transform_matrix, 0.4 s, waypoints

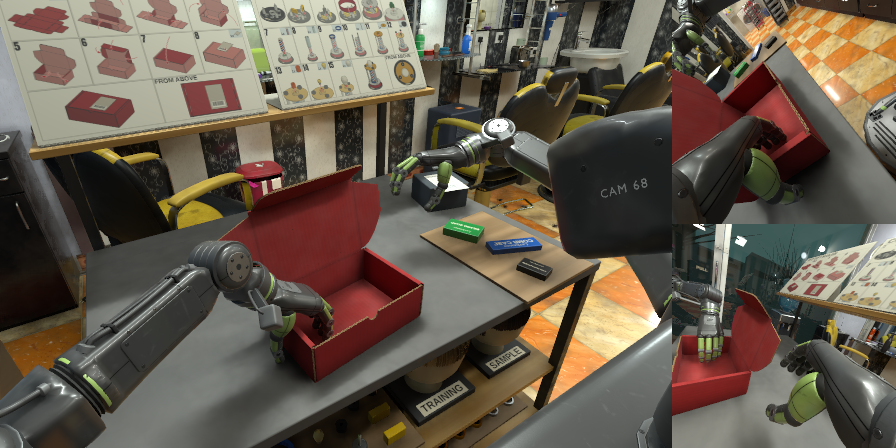R 580 -241 1012, -9 60 -80, 57 69 45, 60, tips 15 9 124, 21 84 126, 4 84 126, -13 85 122, -28 87 109. L 450 87 878, 1 2 -100, -11 99 2, 71, tips 15 -4 124, 21 -89 126, 4 -91 126, -13 -90 122, -27 -91 109. Base. Camera 11 252 1366, 77 -41 -49, -49 -87 -3
right matrix: -0.819 0.566 -0.090 0.580 0.410 0.688 0.598 -0.241 0.400 0.453 -0.796 1.012; gripper: 0.060; thumb: 0.015 0.009 0.124; index: 0.021 0.084 0.126; middle: 0.004 0.084 0.126; ring: -0.013 0.085 0.122; little: -0.028 0.087 0.109
left matrix: -0.994 -0.108 0.006 0.450 -0.108 0.994 0.018 0.087 -0.008 0.017 -1.000 0.878; gripper: 0.071; thumb: 0.015 -0.004 0.124; index: 0.021 -0.089 0.126; middle: 0.004 -0.091 0.126; ring: -0.013 -0.090 0.122; little: -0.027 -0.091 0.109
base: 0.000 0.000 0.000

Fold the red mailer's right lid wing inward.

right matrix: -0.818 0.568 -0.091 0.592 0.414 0.691 0.593 -0.185 0.399 0.448 -0.800 0.988; thumb: 0.015 0.010 0.125; middle: 0.004 0.085 0.125; ring: -0.013 0.085 0.121; little: -0.028 0.086 0.109
left matrix: -0.994 -0.107 -0.008 0.449 -0.108 0.993 0.045 0.090 0.003 0.046 -0.999 0.868; gripper: 0.072; middle: 0.004 -0.091 0.127; ring: -0.013 -0.089 0.122; little: -0.027 -0.092 0.109
